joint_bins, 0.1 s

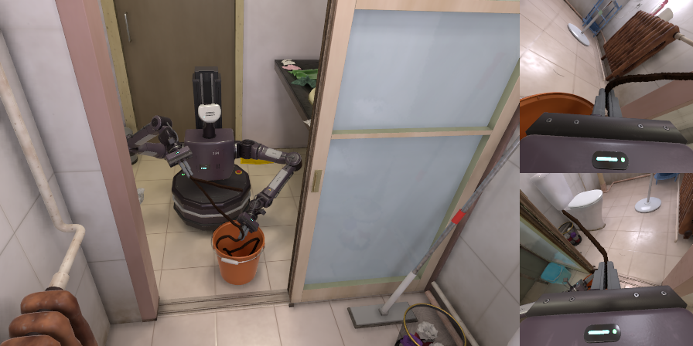R joints 128 42 -75 92 -75 7 -45, 568 -89 702, 70 45 -54, 40 -89 -22, 4. L joints 95 61 -124 112 22 -24 -51, 630 142 351, 89 -43 -17, -21 -70 69, 4. Torso joints 30. Camera 1818 22 1556, -82 13 -56, 13 99 4

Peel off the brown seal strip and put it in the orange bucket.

128 128 128 128 128 128 128 1 128 128 128 128 128 128 128 0 128
